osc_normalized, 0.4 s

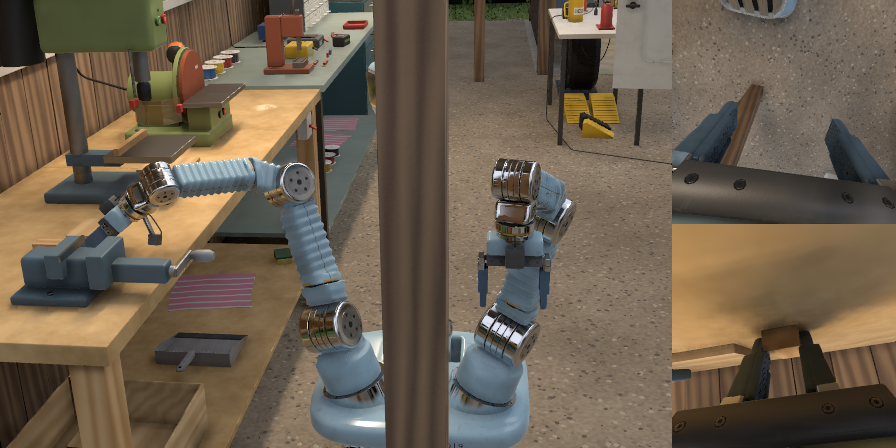R 169 -713 922, 0 -79 -62, 100 0 0, 33. L 425 202 933, 0 0 -100, 0 100 0, 94. Camera 1903 157 1636, -92 -17 -35, -16 99 -4

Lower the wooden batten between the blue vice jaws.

[0.025, 0.014, 0.174, -0.039, -0.005, 0.000, 1.00, -0.033, -0.150, -0.003, 0.067, -0.135, -0.125, -0.91]
